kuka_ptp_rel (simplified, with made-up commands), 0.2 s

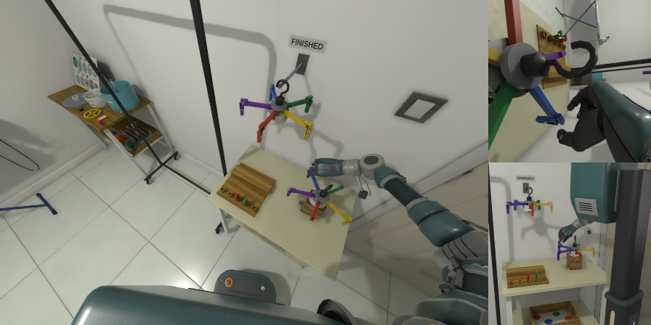R joints 43 54 -59 69 125 -53 -132, 590 -264 160, 56 18 -81, -22 97 7, 23, tips 15 21 124, 15 73 125, 6 43 74, -10 40 66, -22 40 59. Torso joints 840. Base. Camera 127 4 787, 60 8 -80, 13 -99 0

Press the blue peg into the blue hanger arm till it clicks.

PTP_REL {A1 0.53, A2 0.29, A3 -0.99, A4 3.06, A5 -2.38, A6 1.07, A7 2.21}
GRIP(23.0)
SET_little({little_x 0.2, little_y -1.0, little_z 0.6})
